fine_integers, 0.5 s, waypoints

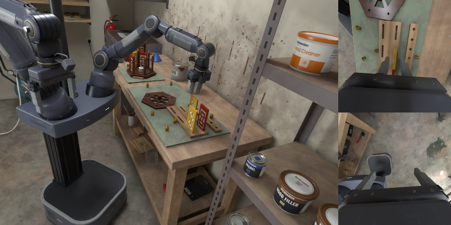R 331 -331 1187, 0 0 -100, 0 -100 0, 110. L 584 277 1069, -11 9 -99, 62 79 0, 30. Base. Camera 897 -730 1546, -35 79 -51, 89 45 10
33063,-33097,118670,-31414,20,19,11000,58403,27660,106907,-9777,-28397,-685,3010,0,0,0

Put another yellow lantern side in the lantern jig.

33039,-33077,118684,-31411,21,8,11000,58864,27576,100891,-9788,-28451,-718,3010,2,1,-3
